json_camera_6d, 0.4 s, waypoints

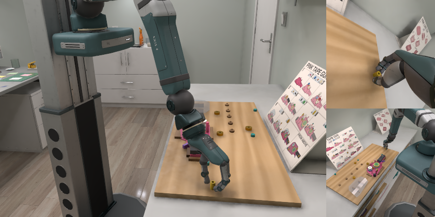R 136 203 732, 0 94 33, 69 24 -68, 21, tips 15 28 124, 24 65 125, 6 65 125. Base. Camera 493, -3 -93 -36
{"arm": {"position": [0.136, 0.203, 0.732], "rotation": [0.721, -0.224, 0.656, 0.693, 0.239, -0.680], "gripper": 0.021, "thumb": [0.015, 0.028, 0.124], "index": [0.024, 0.065, 0.125], "middle": [0.006, 0.065, 0.125]}, "base": [0.000, 0.000, 0.000]}

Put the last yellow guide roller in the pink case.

{"arm": {"position": [0.136, 0.203, 0.732], "rotation": [0.722, -0.222, 0.655, 0.692, 0.239, -0.681], "gripper": 0.007, "thumb": [0.015, 0.035, 0.124], "index": [0.024, 0.057, 0.125], "middle": [0.006, 0.056, 0.125]}, "base": [0.000, 0.000, 0.000]}
